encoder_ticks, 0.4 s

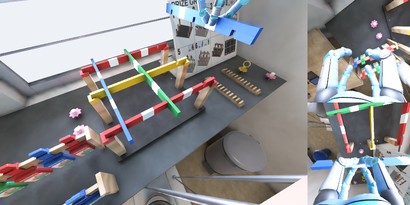R joints 89 69 -91 125 -85 73 -65, 366 -241 1034, -2 1 -100, 73 -68 -2, 8, tips 0 -10 122, 11 0 122, 0 12 122, -12 0 122. L joints 62 70 -61 121 -94 88 0, 386 284 1016, 0 0 -100, 45 -89 -1, 49, tips 0 31 123, 31 0 123, 0 -31 123, -31 0 123. Torso joints 532. Base. Head -20 54. Camera 145 -25 1117, 55 -20 -81, -34 -94 0
3064,2836,1013,3470,1078,2873,1308,8,0,-10,122,11,0,122,0,12,122,-12,0,122,2748,2842,1352,3423,973,3048,2047,49,0,31,123,31,0,123,0,-31,123,-31,0,123,532,0,0,2048,1820,2661

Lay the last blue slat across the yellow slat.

2983,2729,952,3413,954,2798,1265,0,0,7,111,-13,0,105,0,-15,104,13,0,104,2745,2840,1349,3421,969,3045,2046,48,0,30,123,31,0,123,0,-31,123,-31,0,123,535,0,0,2048,1819,2661
